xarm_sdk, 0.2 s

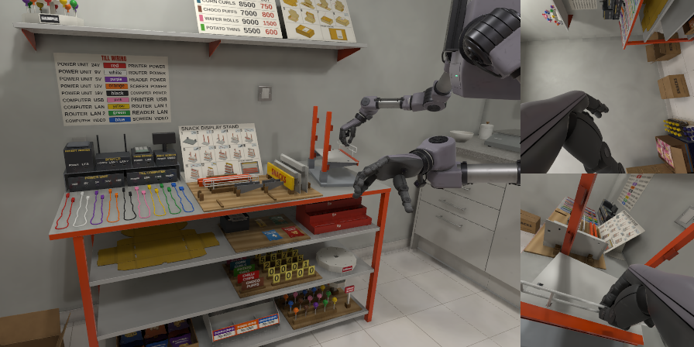R 457 -599 187, -2 5 -100, 97 23 -1, 0, tips 15 42 124, 21 51 126, 5 51 125, -12 41 59, -27 39 54. L 235 435 275, 5 86 -51, -98 -6 -21, 96, tips 15 12 123, 26 -105 124, 5 -106 125, -16 -106 122, -40 -102 103. Base. Camera 230 1220 555, 35 -89 -29, -93 -37 2
right.set_servo_cartesian([456.8, -599.5, 186.7, -179.5, -3.2, 103.2])
right.set_gripper_position(0)
right.move_thumb(14.7, 41.6, 124.1)
right.move_index(20.7, 51.1, 125.9)
right.move_middle(5.0, 50.6, 124.6)
right.move_ring(-11.6, 41.3, 59.1)
right.move_little(-27.4, 39.0, 53.9)
left.set_servo_cartesian([234.9, 435.5, 275.0, -157.5, 56.3, -67.2])
left.set_gripper_position(850)
left.move_thumb(15.1, 12.0, 123.1)
left.move_index(25.9, -105.4, 124.4)
left.move_middle(5.0, -106.2, 125.3)
left.move_ring(-16.1, -106.3, 121.7)
left.move_little(-39.7, -102.0, 103.2)
base.move(0.0, 0.0, 0.0)

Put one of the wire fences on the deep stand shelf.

right.set_servo_cartesian([458.1, -598.9, 186.7, -179.5, -3.2, 103.2])
right.move_thumb(15.5, 46.9, 122.7)
right.move_index(20.8, 46.6, 124.4)
right.move_middle(5.0, 49.9, 124.3)
right.move_ring(-11.4, 41.3, 59.0)
right.move_little(-27.2, 39.1, 53.8)
left.set_servo_cartesian([235.0, 435.5, 275.0, -157.4, 56.3, -67.1])
base.move(0.3, 0.0, 0.0)
